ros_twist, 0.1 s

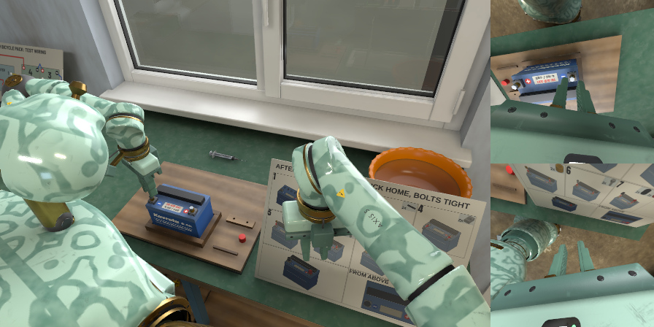R 401 -263 228, 0 -1 -100, 63 -77 1, 21. L 381 197 157, 0 0 -100, 13 99 0, 18. Base. Camera 56 -415 772, 57 49 -66, 60 -80 -8

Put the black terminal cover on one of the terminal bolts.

right_twist: {linear: {x: 0.000, y: 0.000, z: 0.000}, angular: {x: 0.00, y: 0.00, z: 0.00}}
right_gripper: {position: 0.021}
left_twist: {linear: {x: 0.150, y: 0.012, z: 0.065}, angular: {x: 0.01, y: 0.26, z: 0.24}}
left_gripper: {position: 0.021}
cmd_vel: {linear: {x: 0.000, y: 0.000}, angular: {z: 0.00}}
